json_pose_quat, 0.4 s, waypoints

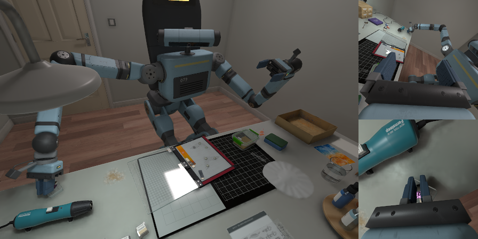R 421 -876 33, 43 -31 -85, -59 -81 0, 12. L 555 125 349, -19 -98 -7, -93 16 34, 94. Camera 986 -672 595, -69 46 -56, 55 84 2
{"right": {"position": [0.421, -0.876, 0.033], "rotation": [0.084, 0.915, -0.297, 0.260], "gripper": 0.012}, "left": {"position": [0.555, 0.125, 0.349], "rotation": [0.593, 0.554, -0.477, 0.337], "gripper": 0.094}}

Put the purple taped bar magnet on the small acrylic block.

{"right": {"position": [0.421, -0.876, 0.034], "gripper": 0.018}}
